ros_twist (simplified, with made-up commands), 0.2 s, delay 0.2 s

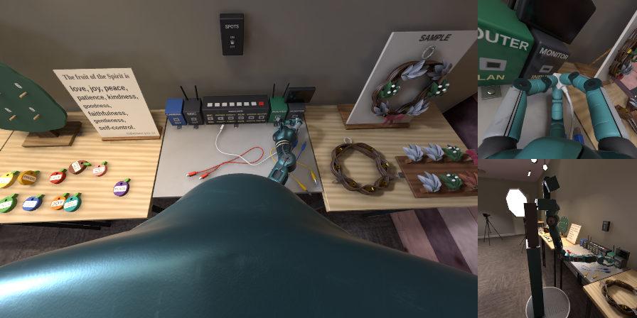R 593 -257 61, 81 -57 -14, -57 -82 7, 6, tips 0 -8 150, 11 7 152, -11 6 151. Base. Head 1 64. Camera 92 2 687, 44 1 -90, 2 -100 0

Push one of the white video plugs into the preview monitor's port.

twist: {linear: {x: 0.000, y: 0.000, z: 0.000}, angular: {x: 0.00, y: 0.00, z: 0.00}}
gripper: {position: 0.013}
thumb: {thumb_x: 0.000, thumb_y: -0.005, thumb_z: 0.000}
index: {index_x: 0.000, index_y: 0.000, index_z: -0.005}
middle: {middle_x: 0.005, middle_y: 0.000, middle_z: -0.005}
cmd_vel: {linear: {x: 0.000, y: 0.000}, angular: {z: 0.00}}
head: {pan: 0.00, tilt: 0.00}
